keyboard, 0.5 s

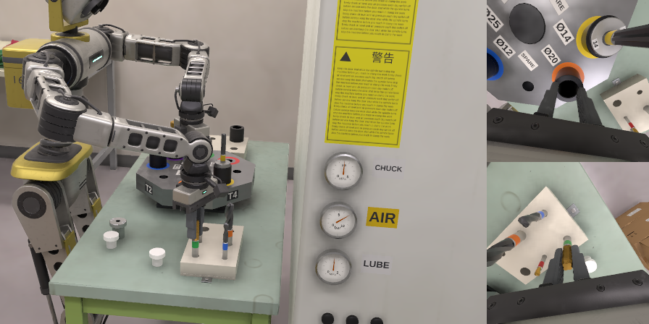R -82 667 1275, 0 100 0, -53 0 -85, 14. L -117 620 1590, 0 100 0, 60 0 -80, 32. Base. Camera 767, 2 36 93, 100 -5 0

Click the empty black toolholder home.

R> x14 L> r18 z37
